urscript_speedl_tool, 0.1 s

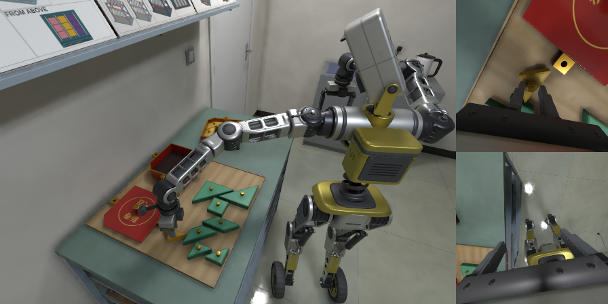R 488 511 972, 0 100 0, 100 0 -6, 110. L -187 772 510, 0 100 0, 3 0 100, 28. Base. Camera 1664, 1 62 78, 100 -2 0

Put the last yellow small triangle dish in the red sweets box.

speedl(in_tool([0.000, 0.000, 0.000, 0.00, 0.00, 0.00]), a=5) # right
rq_move(0) # right
speedl(in_tool([0.000, 0.000, 0.000, 0.00, 0.00, 0.00]), a=5) # left
rq_move(255) # left
set_base([0.000, 0.000, 0.00])
